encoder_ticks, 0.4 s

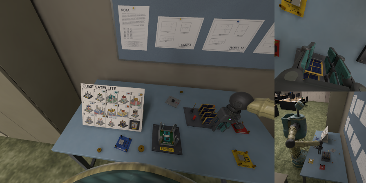R joints 107 64 58 119 89 71 -138, 625 -331 109, 0 0 -100, -19 98 0, 39. Torso joints 710. Base. Camera 129 24 744, 70 22 -68, 30 -95 0
3262,2772,2705,3397,3056,2861,478,39,710,0,0,2048

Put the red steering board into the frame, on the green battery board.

3236,2792,2715,3278,3072,2857,336,39,712,0,0,2048
